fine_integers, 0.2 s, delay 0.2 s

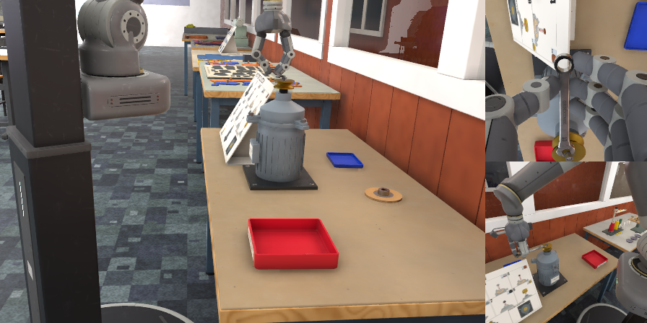R 626 136 321, 6 -4 -100, 85 -52 7, 7, tips 0 -18 175, 30 14 178, 0 12 178, -30 14 178. Base. Camera -317 -1035 488, 55 77 -31, 82 -57 4
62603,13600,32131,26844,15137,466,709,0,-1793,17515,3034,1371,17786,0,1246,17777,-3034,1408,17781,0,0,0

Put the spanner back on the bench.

62882,12856,35277,26838,15132,452,0,0,-127,16810,3034,204,17328,0,337,17399,-3034,372,17372,-1,0,-2
